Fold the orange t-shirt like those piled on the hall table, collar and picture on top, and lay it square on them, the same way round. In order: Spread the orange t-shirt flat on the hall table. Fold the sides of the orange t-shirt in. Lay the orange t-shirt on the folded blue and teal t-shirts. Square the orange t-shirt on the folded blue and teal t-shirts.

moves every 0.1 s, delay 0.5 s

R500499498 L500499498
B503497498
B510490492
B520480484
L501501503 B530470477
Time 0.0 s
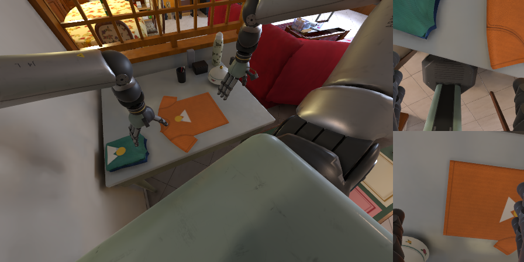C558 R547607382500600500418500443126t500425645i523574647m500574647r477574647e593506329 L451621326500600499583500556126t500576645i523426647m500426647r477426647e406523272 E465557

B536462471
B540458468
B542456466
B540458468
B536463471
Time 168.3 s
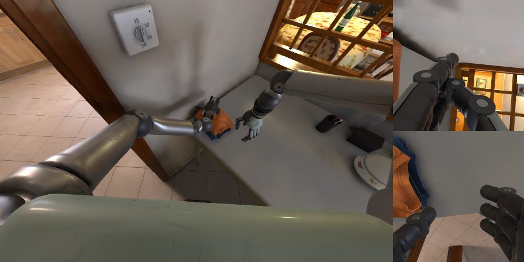C556 R561642344485599501555509417052t500464645i523533647m500533647r477533647e620546294 L533641405533509594503400508000t500482641i523491655m500469658r477491655e449587315 E503556

L511502491500507500500t500490491m500512498e502508497
L510506491500507500500t500491492e502510495
L507507492500505500500t500490491e504509495
L506505494500504500500t500490491m500512500
L503503496t500488488
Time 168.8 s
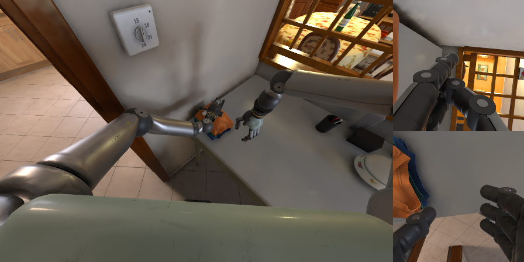C556 R561642344485599501555509417052t500464645i523533647m500533647r477533647e620546294 L540641400544509589504400508000t500480639i523491655m500471657r477491655e450586316 E503556

Lt500491491
Lm500514499
Lt500490491m500513499
Lt500491493
Lt500490492m500513498
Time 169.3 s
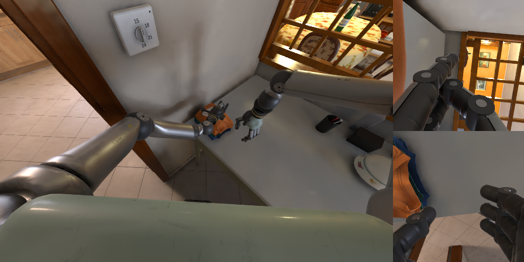C556 R561642344485599501555509417052t500464645i523533647m500533647r477533647e620546294 L545645397552509585505400508000t500478638i523491655m500469657r477491655e450590314 E503556

Lt500491493
L499498499t500489491m500513498
Lt500492492m500515498
Lt500491491m500512500
Lt500488489
Lt500491492m500515499
Lt500490491m500514499
L500501499501501499500t500492493m500513499
L500503500t500491492m500513498
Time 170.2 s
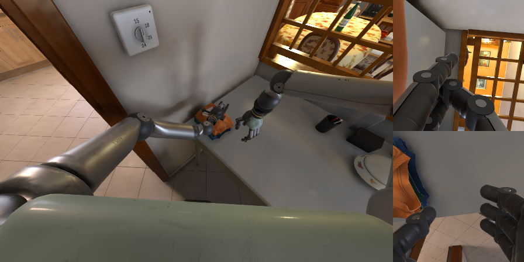C556 R561642344485599501555509417052t500464645i523533647m500533647r477533647e620546294 L545645396553509585505400508000t500478637i523491655m500469657r477491655e450590314 E503556

L499505499t500492493
L498505499t500490491m500514498
L499505498t500492493m500516498
L499504499t500490491m500512499
L499504499t500489492m500514499
L499504498t500487491m500519498
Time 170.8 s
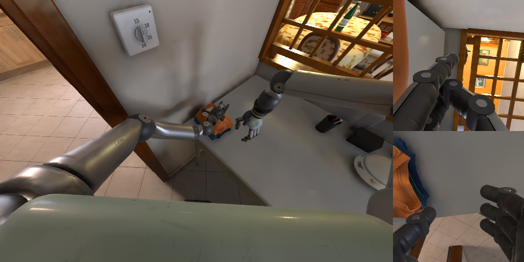C556 R561642344485599501555509417052t500464645i523533647m500533647r477533647e620546294 L545646397553508584505400507000t500478637i523491655m500469657r477491655e452591313 E503556

L499504499t500489493m500517499
L499504499t500487492m500518499
L499504499t500485489m500521498
L498504499t500488492m500521498
L499505498t500489493m500524498e504509493
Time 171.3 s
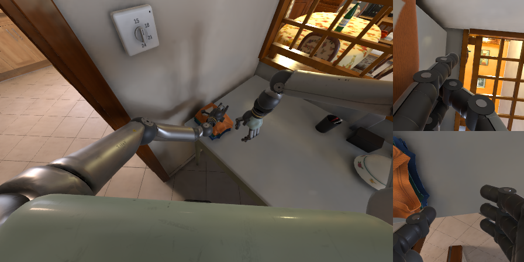C556 R561642344485599501555509417052t500464645i523533647m500533647r477533647e620546294 L545649397553508584505400507000t500477637i523491655m500469657r477491655e453594311 E503556

L499505498t500487491m500527498e504511492
L499504499t500488491m500530497
L498505499t500488491m500533496
L499505499t500488491m500534496
L499505498t500488491m500539494
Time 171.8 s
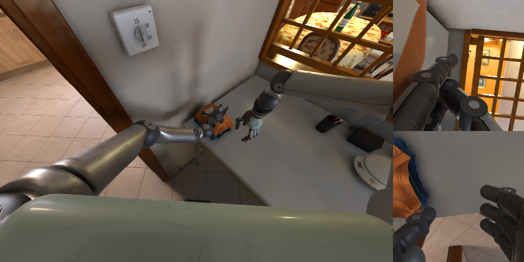C556 R561642344485599501555509417052t500464645i523533647m500533647r477533647e620546294 L545652397553508584505400507000t500475639i523491655m500466657r477491655e455597309 E503556

Lt500487491m500539494
L498502499m500544492
Lm500545490
Lt500485490m500547489
Lt500485490m500549488
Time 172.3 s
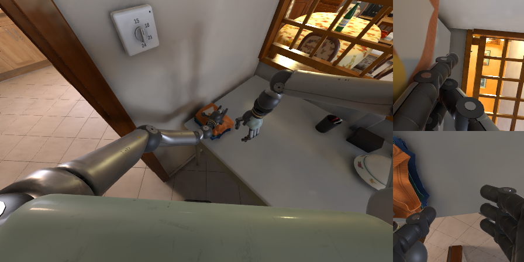C556 R561642344485599501555509417052t500464645i523533647m500533647r477533647e620546294 L545655397553508584505400507000t500477641i523491655m500466658r477491655e457599307 E503556

Ri500501500m500501500r500501500 Lt500486490m500550486
R501498498t500498500i500503500m500503500r500503500 L498499499m500553485
R503498497500501500500t500500499i500501500m500501500r500501500 L498498499m500555483
R506497496501502500500t500496500i500504500m500504500r500504500 L498496499t500484490m500556482
R507497495501502500500t500499500i500501500m500501500r500501500 L499494499m500557481
R509496494501503501500t500496500i500504500m500504500r500504500 L499492499t500484490m500557480
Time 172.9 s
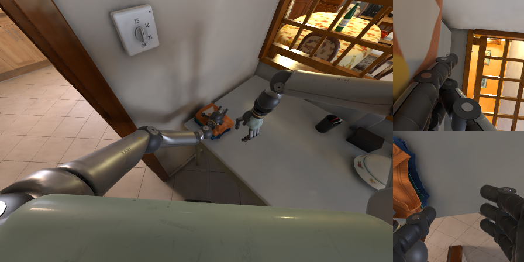C556 R561642344485599501555509417052t500464645i523533647m500533647r477533647e620546295 L545656397553509584505400507000t500479643i523491655m500470658r477491655e457599307 E503556

R511496493500504501500t500499500i500501500m500501500r500501500 L499491499m500558479
R513496492500504501500t500496500i500504500m500504500r500504500 L499489499
R514495491501504501500t500499500i500501500m500501500r500501500 L499488498m500531494
R517494491501505501500t500496500i500504500m500504500r500504500 L498487499500499500500m500520497
R517495490501505501500t500499500i500501500m500501500r500501500 L499486499m500519498
